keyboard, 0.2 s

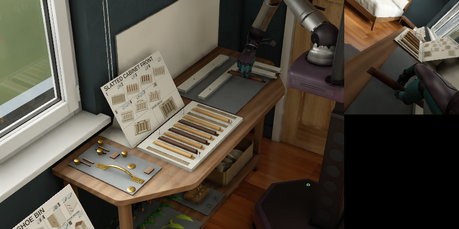R 371 1311 2346, -2 100 -3, -55 -3 -83, 16, tips 15 28 125, 23 59 125, 7 58 125, -10 40 58, -21 40 53. Base. Camera 1382, -1 55 83, 100 1 0

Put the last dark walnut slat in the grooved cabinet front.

> a25 f1 s38 x15 ring 0 1 -1 little 0 1 -2
